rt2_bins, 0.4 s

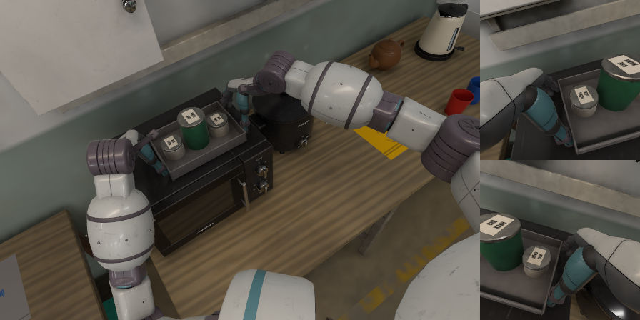R 689 395 305, -21 24 -95, 77 64 -1, 112, tips 20 -8 153, 30 125 154, 6 124 154. L 489 601 303, 25 -22 -94, -67 -74 0, 112, tips 20 8 153, 30 -125 154, 6 -124 154. Camera 1 173 1021, 57 19 -80, 20 -98 -9

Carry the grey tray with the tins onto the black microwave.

0 128 128 125 128 128 128 47 128 128 128 128 128 128 128 128 128 128 128 125 128 128 128 47 128 128 129 128 128 128 128 128 128
